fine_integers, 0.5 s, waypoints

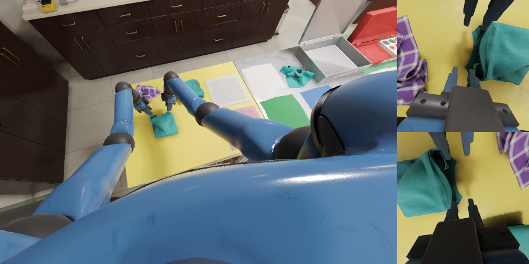R 638 -2 866, -1 25 -97, 100 3 0, 26. L 643 116 868, -2 -26 -97, -100 -2 2, 26. Base. Camera 87 -19 1647, 38 -13 -91, -31 -95 0
63810,-213,86647,-20544,-21090,-2637,2634,64310,11650,86820,20999,-20493,2512,2586,0,0,0

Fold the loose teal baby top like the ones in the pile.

63618,-972,90671,-21109,-21515,-3902,2634,64520,11927,90151,21418,-20966,3815,2586,4,11,2
